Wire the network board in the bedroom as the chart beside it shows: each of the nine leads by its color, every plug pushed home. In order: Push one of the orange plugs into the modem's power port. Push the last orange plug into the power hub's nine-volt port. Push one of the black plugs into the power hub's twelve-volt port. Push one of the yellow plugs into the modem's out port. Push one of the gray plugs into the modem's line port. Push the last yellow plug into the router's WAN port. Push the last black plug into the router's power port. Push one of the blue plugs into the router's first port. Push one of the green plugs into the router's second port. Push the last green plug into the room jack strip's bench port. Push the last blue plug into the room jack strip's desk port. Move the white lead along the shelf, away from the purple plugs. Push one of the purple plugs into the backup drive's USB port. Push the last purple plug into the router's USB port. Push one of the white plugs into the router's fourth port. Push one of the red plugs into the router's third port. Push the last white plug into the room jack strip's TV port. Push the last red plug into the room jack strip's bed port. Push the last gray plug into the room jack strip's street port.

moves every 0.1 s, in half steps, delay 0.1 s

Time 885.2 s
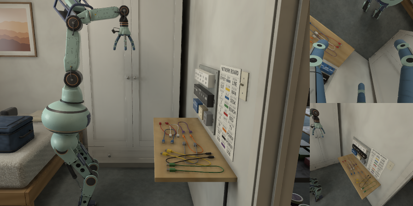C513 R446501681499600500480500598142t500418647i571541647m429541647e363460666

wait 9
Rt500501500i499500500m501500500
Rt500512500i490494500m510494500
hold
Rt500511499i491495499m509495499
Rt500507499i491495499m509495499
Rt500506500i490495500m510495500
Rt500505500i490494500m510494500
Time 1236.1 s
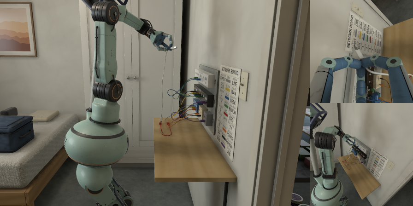C513 R523501579565550444462586533001t500492632i510503633m494502634e441461537

R516504379499510498500
R520504386499508498500
R522504392500508500500
R522504404498506501500
R524504412497506499500
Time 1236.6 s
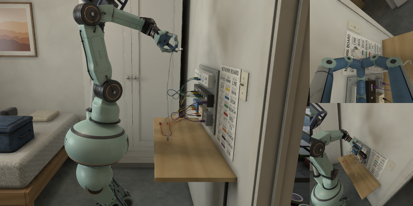C513 R528503547560551439465586536000t500492632i510503633m494502634e421464532

R524504417
R522504425499504498500
R521504433
R519504442500502500500
R519502449500502500500
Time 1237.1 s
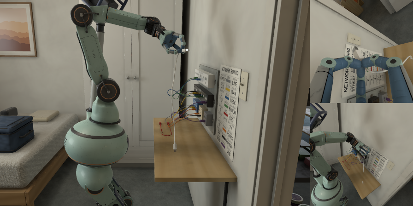C513 R534504525558550436466587537000t500492632i510503633m494502634e413464546

R516502458
R514502467499502498500
R510502475
R508500483
R503500491
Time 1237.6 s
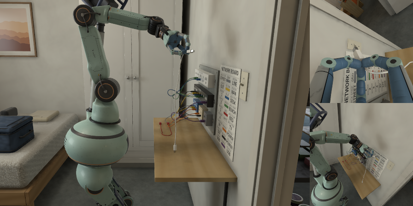C513 R537505514557550435467587538000t500492632i510503633m494502634e415463554

R501500497
hold
hold
hold
hold
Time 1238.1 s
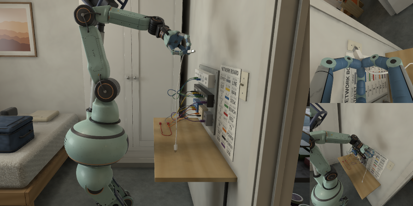C513 R538505513557550435467587538000t500492632i510503633m494502634e415463555

R499500503
R500500507 B499498500
R499500510t500510493i484493487m518491485 B499495500
R501500512t500508494i486494489m516492487 B498493500
R500500514 B497491500
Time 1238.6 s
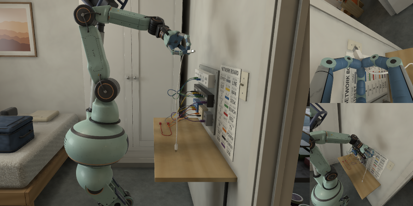C513 R538505514557550435467587538000t500492632i510503633m494502634e415463553

R500500522 B497489500
R499500524 B497488500
R502500525 B496487500
R500500529 B496486500
R497500528 B496485500
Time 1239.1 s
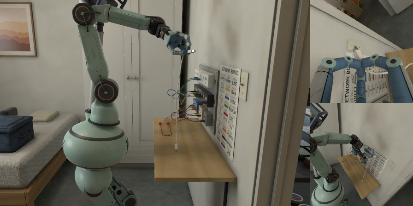C513 R538505514557550435467587537000t500491632i510503633m494502634e416463543

R498500530 B496485500
R501502531501500502500 B496485500
R501502531 B496485500
R500500529 B496486500
R500500526 B496487500
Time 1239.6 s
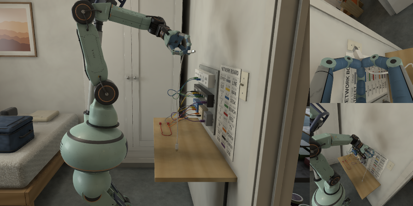C513 R538505513557550435467587538000t500491632i510503633m494502634e419462530

R499500524 B496488500
R499500520 B497490500
R499500517 B498492500
R500500514 B499494500
R501500509 B499496500
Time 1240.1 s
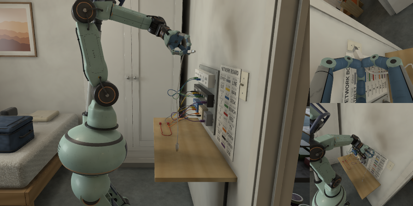C513 R538505513557550435467586538000t500491632i510503633m494502634e422462521

R502500506
R499500503
hold
hold
hold
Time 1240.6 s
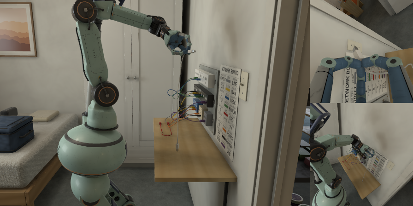C513 R538505513557550435467586538000t500491632i510503633m494502634e423462520

R500504500
R500528500
R501556504
R499580527
R499592556
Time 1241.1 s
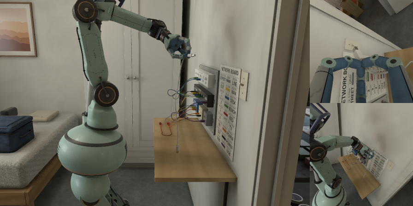C513 R538511514557550435467587538000t500491632i510503633m494502634e424462520

R498592580t500509493i485494488m517492486
R498586595501498502500t500511492i483493486m518491484
R500580601504492502500t500512491i482492485m520490482
R504576603506484501500i481492484m520489481
R507568605507472500500
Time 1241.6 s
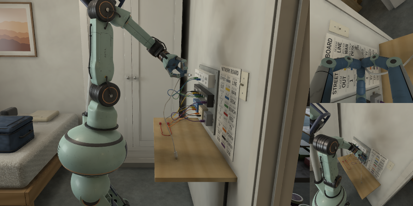C513 R537534535558550436466587537000t500492632i510503633m494502634e443460525

R508564610510460501500m521489481
R506560611511452502500
R506558611511450502500
R505556612511452502500
R504556615513450501500t500513490
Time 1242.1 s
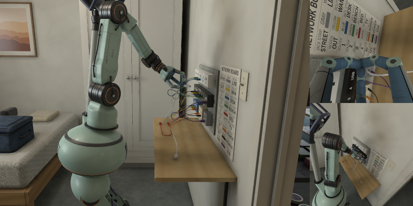C513 R540552565576554463454584529000t500492632i510503633m494502634e453461534

R504554615511450502500
R507554608509450503500
R520558607509450503500
R536562594508454504500i481491484
R562564565504462507500
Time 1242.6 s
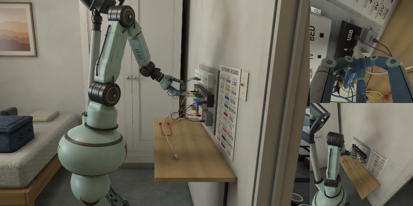C513 R542567596582557504444581513000t500492632i510503633m494502634e462464546

R581560532502472506500m521489480
R579538510501484504500
R558514500501492502500
R532500498
Rt500511491i482492485m519490482
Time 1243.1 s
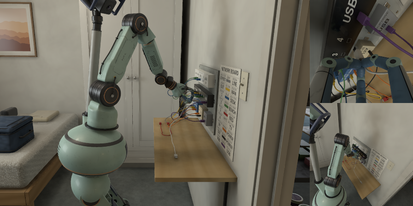C513 R559580606577560522438579502000t500492633i509503633m494502635e476471555

Rt500509493i485494489m517492486
hold
hold
hold
R507502500500500486500
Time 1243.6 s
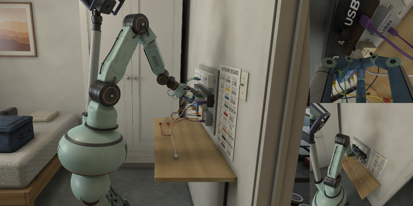C513 R561580605577560522438579502000t500492633i509503633m494502635e476472555

R513502501501498476500
R509502503501498483500t500510493i484494488m517491485
Rt500509493i485494489m517492486
R500500500501500497500
hold
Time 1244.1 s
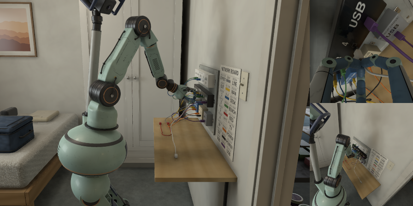C513 R563579606583550523448585501000t500492633i509503633m494502635e479474557

hold
hold
R503500501501500502500
R507500500
R509500499501502502500
R507500500
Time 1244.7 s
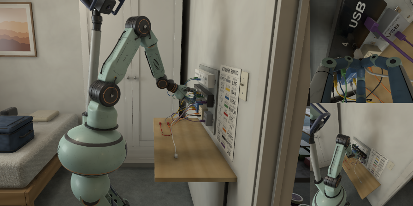C513 R563580606583550523448585502000t500492633i509503633m494502635e479474557

R506500498
R506500498
R507500500
R506500501
Rt500510493i484494488m517491485
